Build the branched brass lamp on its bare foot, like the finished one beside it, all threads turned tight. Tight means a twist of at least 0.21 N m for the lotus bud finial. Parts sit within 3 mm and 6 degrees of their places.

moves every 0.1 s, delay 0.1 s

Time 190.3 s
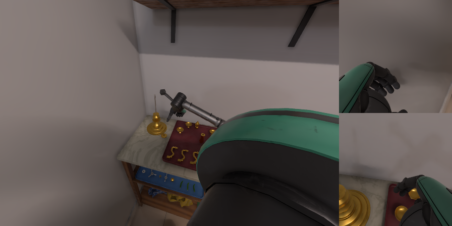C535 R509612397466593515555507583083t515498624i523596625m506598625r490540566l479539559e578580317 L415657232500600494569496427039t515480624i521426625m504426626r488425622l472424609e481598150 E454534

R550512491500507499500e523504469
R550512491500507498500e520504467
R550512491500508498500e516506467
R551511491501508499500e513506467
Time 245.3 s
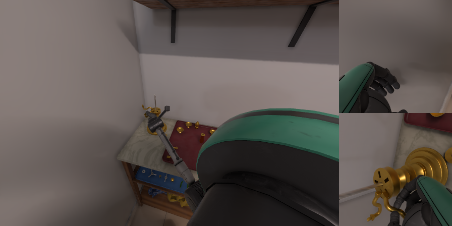C535 R467611404435498576545580540000t518536606i519555608m507545563r490542556l478542551e529611287 L415657232500600494569496427039t515480624i521426625m504426626r488425622l472424609e481598150 E454534

hold
R499500499
R500502499
R500503499
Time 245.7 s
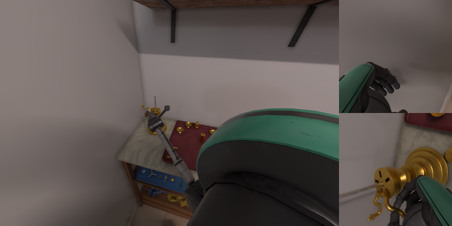C535 R467610404435498576545580540000t518536605i519555608m507545563r490542556l478542551e529611287 L415657232500600494569496427039t515480624i521426625m504426626r488425622l472424609e481598150 E454534

R500503499
R500503500
R500503500
hold
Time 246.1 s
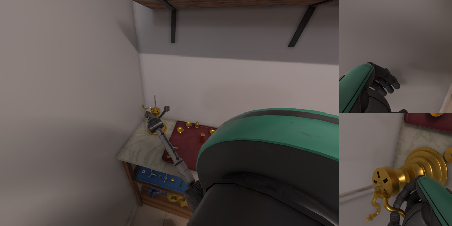C535 R467611404435498576545580540000t518535606i519554608m507545563r490542556l478542551e529611287 L415657232500600494569496427039t515480624i521426625m504426626r488425622l472424609e481598150 E454534

hold
R500499500498500501500
R500497500496500502500
R500497500496500503500e502499504
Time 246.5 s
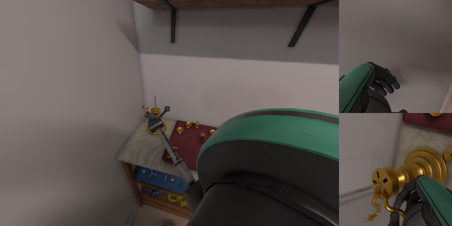C535 R467611404435498576544580540000t518535606i519554608m507545563r490542556l478542551e529611287 L415657232500600494569496427039t515480624i521426625m504426626r488425622l472424609e481598150 E454534

R500497500497500503500
R500498500498500502500
R500500500499500501500
hold
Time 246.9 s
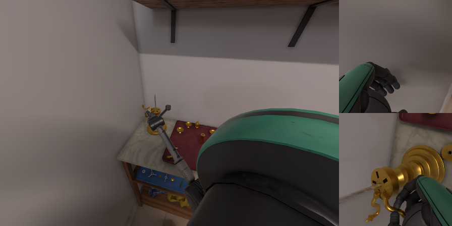C535 R467611404435500576541584536000t518535606i519555608m507545563r490542556l478542551e529611288 L415657232500600494569496427039t515480624i521426625m504426626r488425622l472424609e481598150 E454534

R500502500
R500502500
R500502500
hold
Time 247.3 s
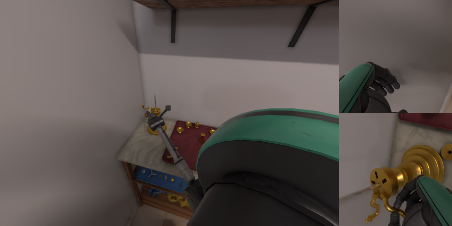C535 R467612404435499576541584536000t517535606i519555608m507545563r490542556l478542551e529611288 L415657232500600494569496427039t515480624i521426625m504426626r488425622l472424609e481598150 E454534

hold
hold
R500501500t501503499i501497499
Rt500501500i500499500
Rt500499500i500501500
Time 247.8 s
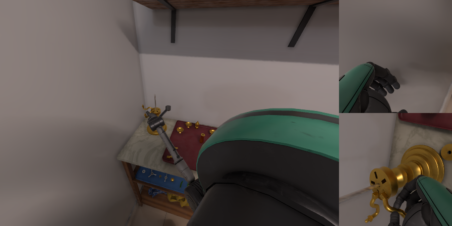C535 R467612404435500576541584536000t517535606i519554608m507545563r490542556l478542551e529611288 L415657232500600494569496427039t515480624i521426625m504426626r488425622l472424609e481598150 E454534

Rt500498500i500502500
Rt500498499i500503499
Rt500497500i499503500
Rt499492500i498510500m500499504r500500503l500498503
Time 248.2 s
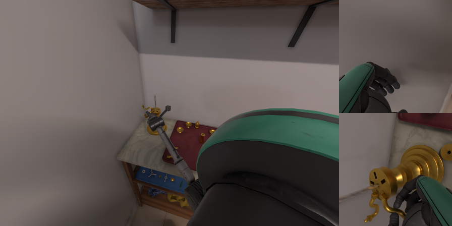C535 R467612404435500576541584535003t517533606i519557608m507545563r490542556l478542551e529611288 L415657232500600494569496427039t515480624i521426625m504426626r488425622l472424609e481598150 E454534

Rt500494500m500499506r500499504
Rt500498500m500500506r500498507l501498506
Rm499500506l501500504
Rm499500505r500500504l501500502
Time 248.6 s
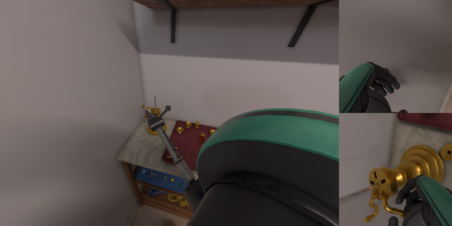C535 R467612404435500576541584535014t517526606i517566608m507544568r490541560l478540554e529611288 L415657232500600494569496427039t515480624i521426625m504426626r488425622l472424609e481598150 E454534

Rm500499504r500500502l500500502
Rm500500502r500500502
Rl500500502
Rr500500501
R505499495t500501500i500499499l501499501
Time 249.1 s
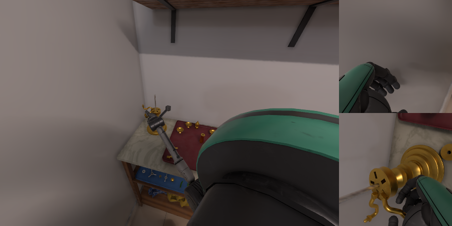C535 R467612404435500576541584535013t517527606i517567608m506543574r490540565l478540558e529611288 L415657232500600494569496427039t515480624i521426625m504426626r488425622l472424609e481598150 E454534

R512498486t501503499i501496498m500500499r500500499l501500499
R516491476501500499500t500501500i500499500m500500501r500500501l501500500
R514482468503500498500t500502500i500498500m500500499r500500499e516505475
R512473467505497497500t500500501i500500501m500500501r500500501e521504479
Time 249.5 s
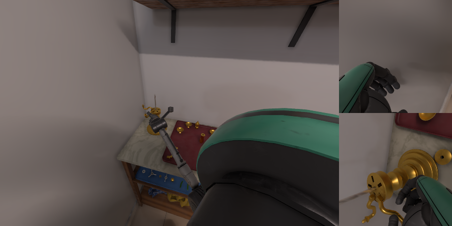C535 R471611398435500576541584536010t518529606i518565607m506543573r490540565l479539559e532613283 L415657232500600494569496427039t515480624i521426625m504426626r488425622l472424609e481598150 E454534

R511468472507492496500t500501500i500498500e529501488
R510469481508487495500t500499500i500500501e536498500
R509473491508484494500e541494511
R509476498508482494500e545490520
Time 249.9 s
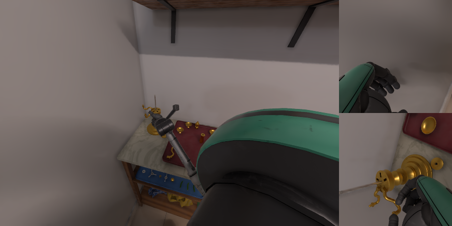C535 R476598387427497569542578547009t517530606i518564608m506543574r490540566l479539559e544613278 L415657232500600494569496427039t515480624i521426625m504426626r488425622l472424609e481598150 E454534

R509476502509480494500e550483526
R510475504510477494500
R511474504511475493500
R513477503511474492500
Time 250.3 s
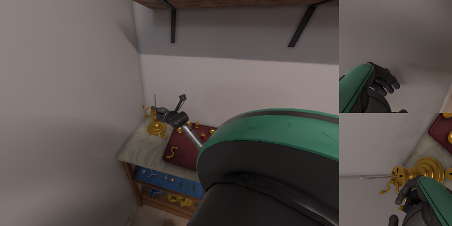C535 R479589386413497549534568565010t517529606i518565608m506543574r490540566l479539559e564606288 L415657232500600494569496427039t515480624i521426625m504426626r488425622l472424609e481598150 E454534

R515483501512474492500
R517490499513474493500
R518497497513476494500e535454512
R519503497514478494500e516479502
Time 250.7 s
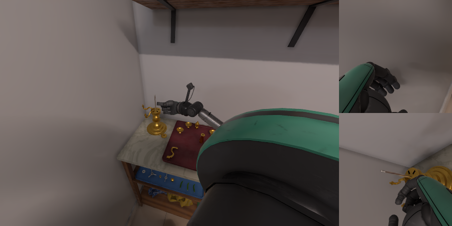C535 R485581385400503508509550586010t517529606i518565608m506543574r490540566l479539559e588585299 L415657232500600494569496427039t515480624i521426625m504426626r488425622l472424609e481598150 E454534

R521511495515479494500e500505493
R523517491516479494500
R524521489518478495500
R525524488519477495500
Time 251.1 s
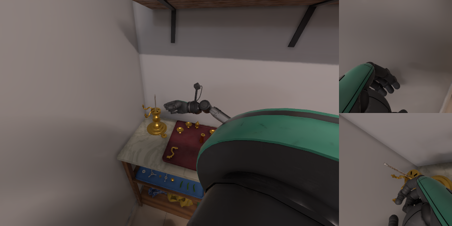C535 R494585382403514479484531594010t517529606i518565608m506543574r490540566l479539559e590583298 L415657232500600494569496427039t515480624i521426625m504426626r488425622l472424609e481598150 E454534

R525525487519476494500
R526526487519477494500
R526526487519477494500
R525525487519477494500
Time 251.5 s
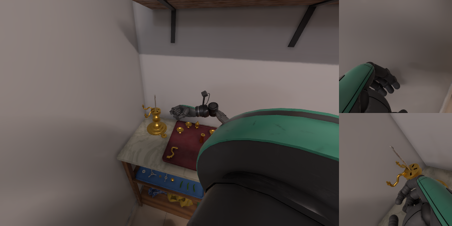C535 R506596375416530454455508589010t517529606i518565608m506543574r490540566l479539559e586589297 L415657232500600494569496427039t515480624i521426625m504426626r488425622l472424609e481598150 E454534

R525525487518477494500
R525526487518477493500
R525525487519477493500
R525525486519477494500
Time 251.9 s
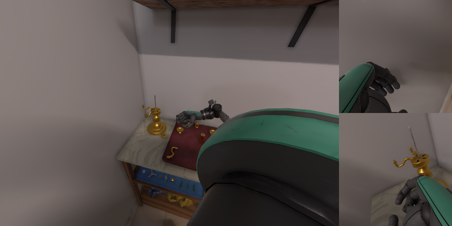C535 R516607370434548442431493572010t517529606i518565608m506543574r490540566l479539559e584588301 L415657232500600494569496427039t515480624i521426625m504426626r488425622l472424609e481598150 E454534

R525525485518477494500
R525525485518477494500e506490505
R525525485519477494500
R525525484519477494500
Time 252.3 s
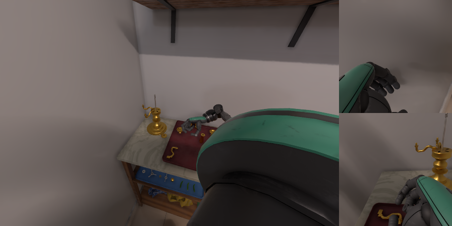C535 R529620363462571441409483538010t517529606i518565608m506543574r490540566l479539559e585585304 L415657232500600494569496427039t515480624i521426625m504426626r488425622l472424609e481598150 E454534

R525525484518477493500
R525525484518477494500
R525525484518477494500
R523524484517479495500
